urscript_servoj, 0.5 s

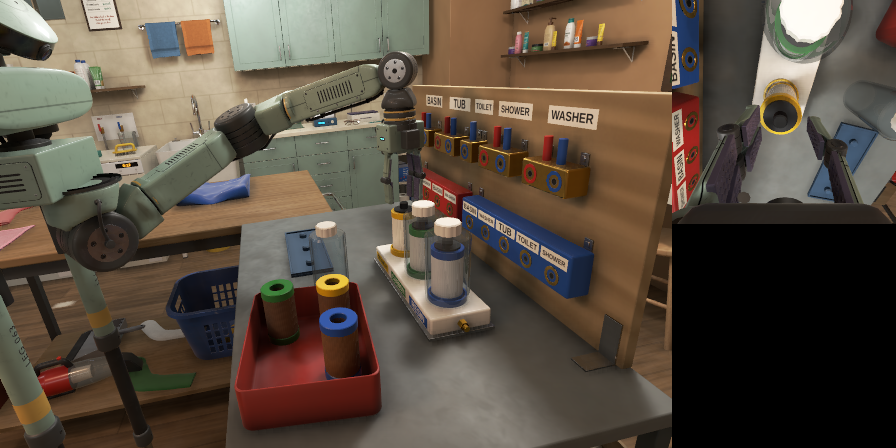R joints -40 114 86 63 70 103 -133, 827 58 183, 0 0 -100, -96 -29 0, 51. Torso joints 618. Base. Camera 597 -746 435, 9 93 -35, 99 -13 -9
servoj([-0.6992, 1.9811, 1.5016, 1.1075, 1.2234, 1.8043, -2.3258])
rq_move(146)
set_torso([0.618])
set_base([0.000, 0.000, 0.0000])

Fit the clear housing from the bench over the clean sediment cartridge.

servoj([-0.9482, 2.0295, 1.3602, 1.5606, 1.1052, 1.7655, -2.4983])
rq_move(133)
set_base([0.000, 0.000, -0.0001])
